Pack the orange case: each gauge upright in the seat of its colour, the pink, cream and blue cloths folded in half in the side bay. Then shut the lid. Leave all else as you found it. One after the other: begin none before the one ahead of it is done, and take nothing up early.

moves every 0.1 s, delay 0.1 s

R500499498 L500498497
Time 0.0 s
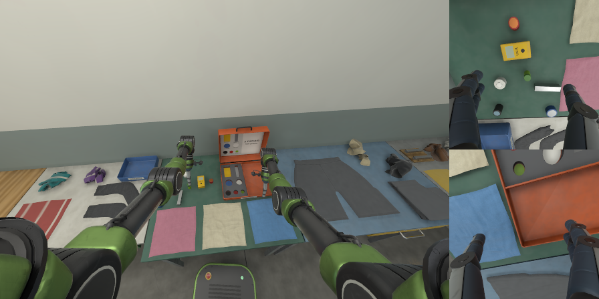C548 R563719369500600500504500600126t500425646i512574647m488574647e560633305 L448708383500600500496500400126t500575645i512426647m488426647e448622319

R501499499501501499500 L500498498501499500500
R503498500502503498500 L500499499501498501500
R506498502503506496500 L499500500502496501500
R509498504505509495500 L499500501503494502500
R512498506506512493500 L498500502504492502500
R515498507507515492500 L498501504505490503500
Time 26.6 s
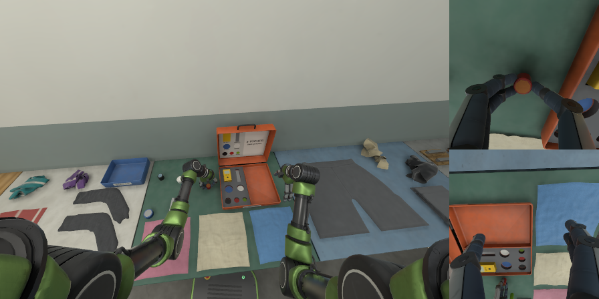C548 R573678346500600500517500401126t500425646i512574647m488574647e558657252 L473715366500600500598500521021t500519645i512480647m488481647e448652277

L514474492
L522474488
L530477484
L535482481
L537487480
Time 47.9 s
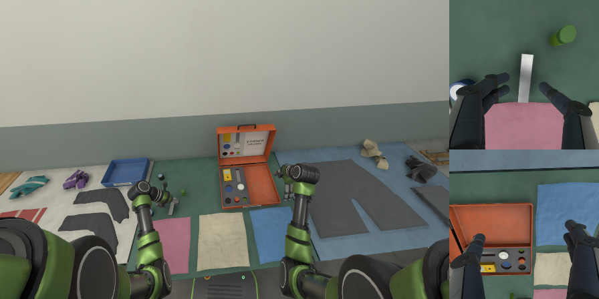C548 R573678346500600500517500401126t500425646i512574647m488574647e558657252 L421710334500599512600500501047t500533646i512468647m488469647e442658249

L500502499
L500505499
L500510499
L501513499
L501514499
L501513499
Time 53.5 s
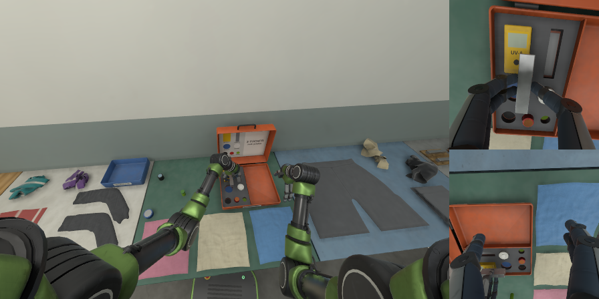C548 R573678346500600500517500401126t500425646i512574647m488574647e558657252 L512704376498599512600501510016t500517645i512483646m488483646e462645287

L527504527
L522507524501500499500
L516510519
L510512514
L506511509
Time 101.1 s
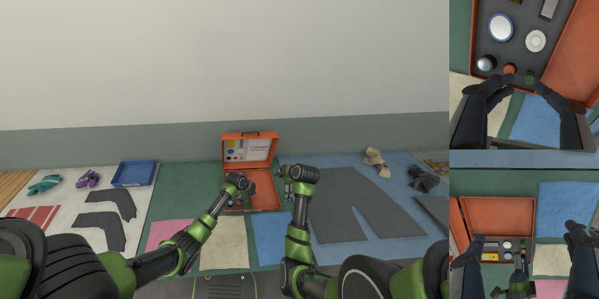C548 R571677349500600500519500402126t500425646i512574647m488574647e557657255 L527711347500600500595500530031t500525646i512476647m488476646e461652270

B500500569
B500500573
B500500573
B500500568
B500500560
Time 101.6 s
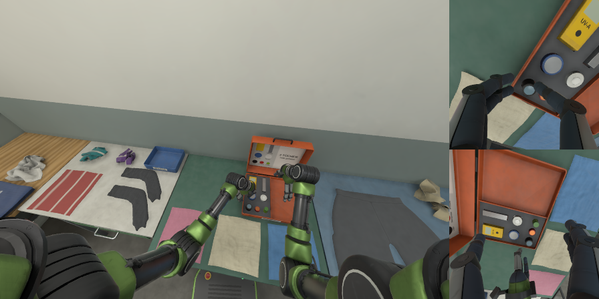C548 R569678349500600500518500402126t500425646i512574647m488574647e554657255 L525711348500600500596500529031t500525646i512476647m488476646e459653272

B500500549
B500500535
B500500518
hold
hold
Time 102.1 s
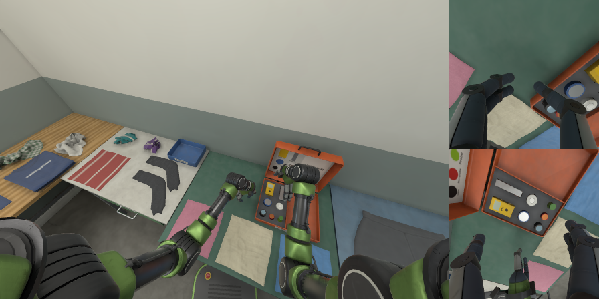C548 R579680347500600500517500402126t500425646i512574647m488574647e564659254 L535713347500600500596500528031t500525646i512476647m488476646e468655270

hold
hold
hold
R498499499t500501500i500499500m500499500 L498499499t500501500
R494500499500499500500t500509500i500491500m500491500 L494499497500501500500t500507500i500493500m500493501
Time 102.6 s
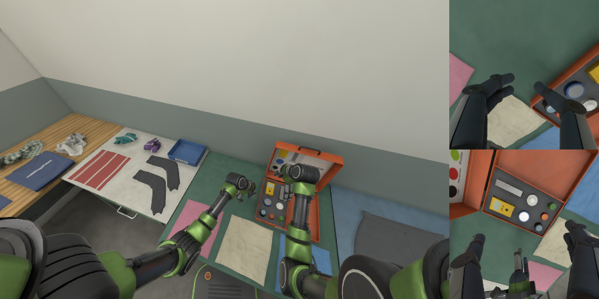C548 R579680347500600500517500401126t500425646i512574647m488574647e563659254 L535713347500600500596500528031t500525646i512476647m488476646e468655271

R489502499500497500500t500512500i500488500m500488500 L490499495
R481504499500495500500t500511500i500489500m500489500 L482499492500502500500m500494500
R473506500500493500500t500510499i500490499m500490499 L476498489500503500500
R464508500500491500500t500511500i500489500m500489500 L468498485500505500500
R457510499501489500500t500511500i500489500m500489500 L463498482500506500500
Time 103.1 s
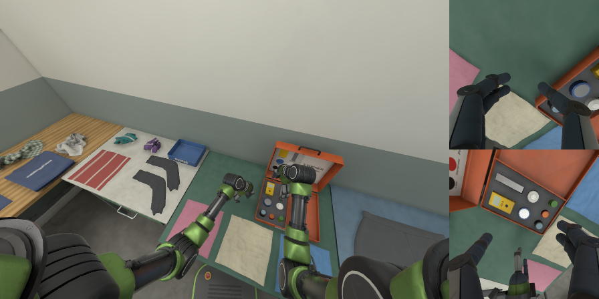C548 R573681347500600499522499403100t500441646i512558647m488558647e562659252 L529713344500600500597500526045t500532646i512469647m488469647e464656267

R454512498501488500500t500512500i500488500m500488500 L460499480500507500500
R452513498501487500500t500511500i500489500m500489500 L460499479500507500500
R452514497500487500500t500511500i500489500m500489500 L460499478500507500500
R452515497500487500500t500511500i500488500m500488500 L461499478500507500500
R453515496500487500500t500512500i500488500m500488500 L462499478500507500500
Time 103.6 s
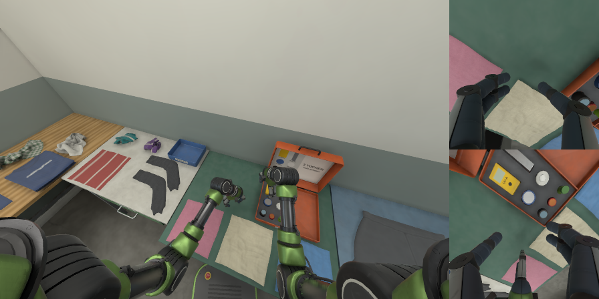C548 R556686347500600500538500408067t500458646i512541647m488541647e561660249 L515712337500600500599500517045t500532646i512469647m488469646e456659256

R453516496500487501500t500504499i500497499m500497499 L463499478500507500500
R453516495500487501500t500512498i500491499m500491499 L464500478500508500500
R453516495500487501500t500503500i500498500m500498500 L464500478500508500500
R453516494500487500500t500511498i500491499m500491499 L465501478500508501500
R453516494501487500500t500498501i500500501m500500501 L466502477500507501500
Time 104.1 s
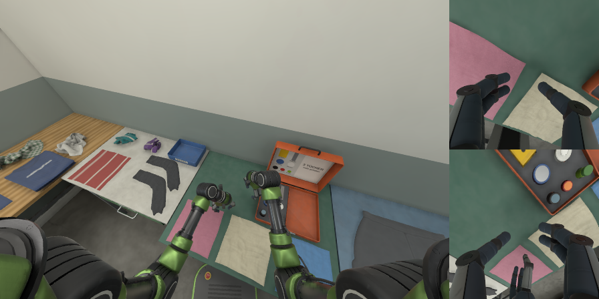C548 R539692346500600500553499415043t500470645i512531646m488531646e560660249 L502712329501600501600499508045t500532646i512469647m488469646e451660248

R454516493501486500500i500501500m500501500 L467502477500507501500
R454516493501486501500 L467503477501507501500
R454517492500486501500 L468503477501507500500
R454517492500487501500i500501500m500501500 L468504477501508500500
R454517491500487501500 L469505477501508500500
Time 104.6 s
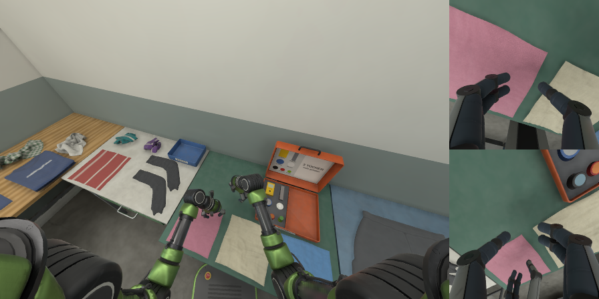C548 R521699344501600500567500426045t500469646i512531646m488531646e558660250 L488713321500600501600500498045t500532646i512469647m488469646e448660237

R455518491500487501500 L469506477500508501500
R455518491500487501500 L470506476500507501500
R455518491500487500500 L470506476501507501500
R455519491500487500500 L470507477501507501500
R455519491500487500500 L471507477501508501500
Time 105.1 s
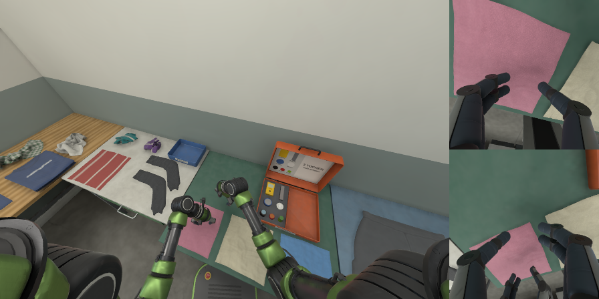C548 R503706341500600500579500439045t500468646i512531646m488531646e555659253 L476716312500600502599500488045t500532646i512469647m488469646e448658227

R456520491500487501500 L471508477501508501500
R457521491500487501500 L472509477501508501500
R458523491500488501500 L474510476501508501500
R460525491500489501500 L477512477500508500500
R464526492500490501500 L480514478500507500500
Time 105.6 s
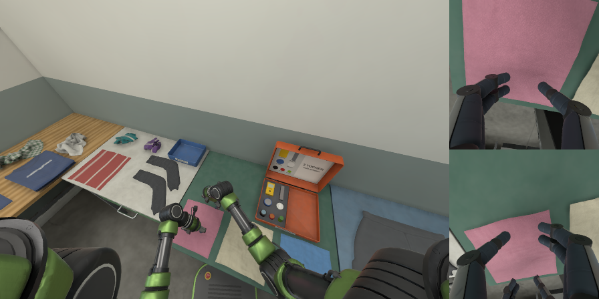C548 R486714338500600500589500454045t500468646i512531646m488531646e550658258 L465719303500600504597501477045t500532646i512469647m488469646e452656219

R470526493500491500500 L484515481499506500500
R476524494500493500500 L487516484498506501500
R482521495501495500500 L491515487497505501500
R488517497501497501500 L494514491
R493514497 L497512494498502500500
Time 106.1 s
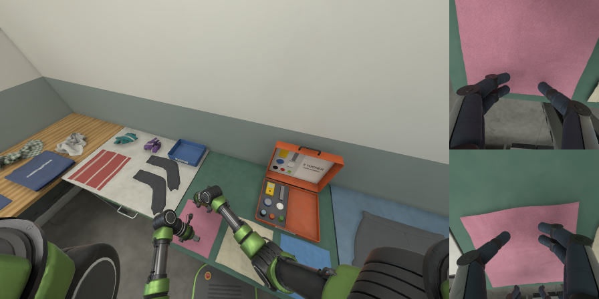C548 R468726335501600500594499465045t500468646i512531646m488531646e538656262 L453726295500600502595501467045t500532646i512469647m488469646e450656216

R496508498500499501500 L498508497
R499504499
hold
hold
hold
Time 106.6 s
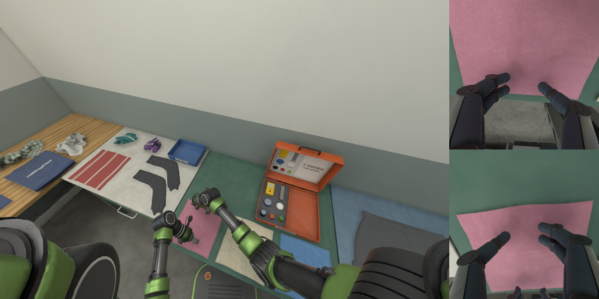C548 R472728335500600500594500466045t500468646i512531646m488531646e542655264 L457728295500600500594500467045t500532646i512469647m488469646e456656217

hold
hold
L502500499
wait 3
L501499499
hold
hold
R501502499 L501502499
R501506499500500499500 L501506499
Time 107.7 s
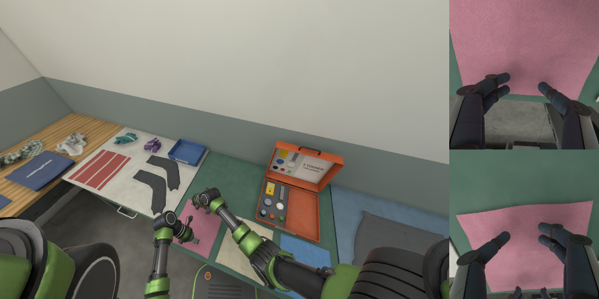C548 R472728335500600500594500466045t500468646i512531646m488531646e542655264 L458728295500600500594500467045t500532646i512469647m488469646e456656217

R501511499 L501510499500500501500
R501513499 L501512499
R502514499500500499500 L501512499
R501512499 L501510499500500501500
R501509499 L501508499
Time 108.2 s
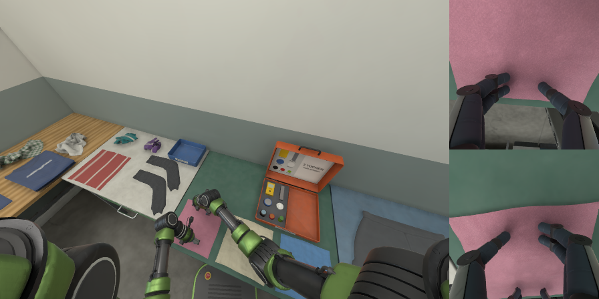C548 R472733335501600500594499466045t500468646i512531646m488531646e541655265 L458733295499600500594501467045t500532646i512469647m488469646e455656218

R501506499 L501506499
R501505499 L501504499
R502504499t500498500 Lt500501500
R501503499 L500503500500500501500
hold
R501502499 L500502500i500501500
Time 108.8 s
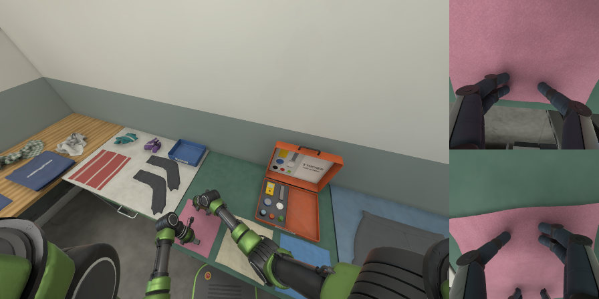C548 R467734335501600500594499466045t500469645i512531646m488531646e535655265 L453734295499600500594501466045t500531645i512468647m488469646e449656219

Rt500498501m500500501 Lt500502501
Ri500500501
Rt500497501
Li500501500
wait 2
Rt500504500i500495500m500495500 Lt500496500i500505500m500505500
R501502499t500505500
Ri500494500 Lt500495500i500505500
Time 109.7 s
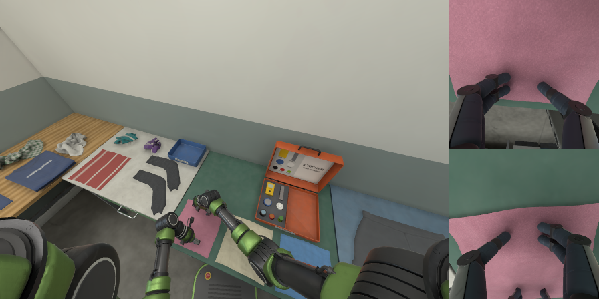C548 R467734335501600500594499466044t500469646i512530647m488530647e536655265 L453734295499600500594501466043t500531645i512471647m488471646e449656218

Rt500505500m500494500 Lt500500501i500505500m500505500
Rt500505500i500494500 Lt500501500i500505500
Rt500505500m500494500 L499502500i500505500m500505500
Rt500506500i500497500 Li500505500m500504500
Rt500506500i500498499m500493499 Li500506500m500504500
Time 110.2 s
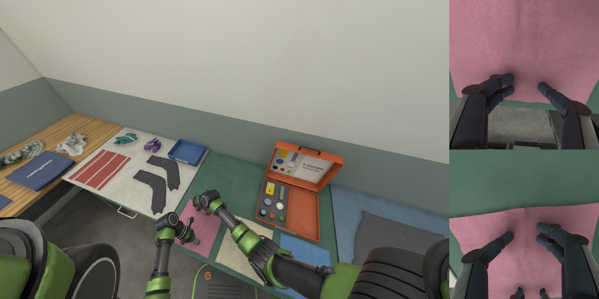C548 R467734335502600500594498466035t500476646i512529648m488527647e535655265 L452734295499600500594501466037t500531645i512476647m488478646e449656218

R500502500t500506500m500493499 Lm500504500
R500501499t500506499m500493499 Li500503499m500504500
R501502499t500506500m500494500 Li500501499m500504500
Rt500506500m500495500 Lt500500501m500504500
Rt500506500m500495500 L501501499m500504500
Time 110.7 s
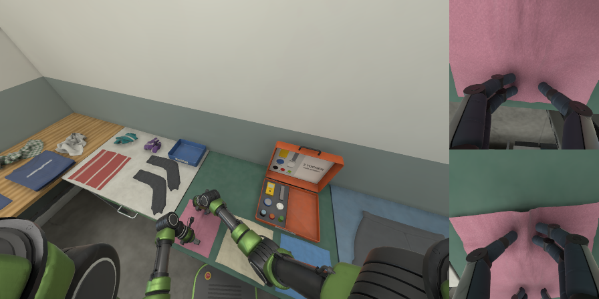C548 R467734335501600500594499466025t500481646i512527647m488520647e536655264 L453734295499600500594501466034t500532645i512478646m488483646e450656218

R502503498t500507499m500494499 Lm500504500
Rt500507499m500494500 Lt500501500m500504500
R503503498t500507499m500495500 L500502499m500505500
R503503498t500507499m500495500 Lm500505500
Rt500507499m500494499 Lm500505500
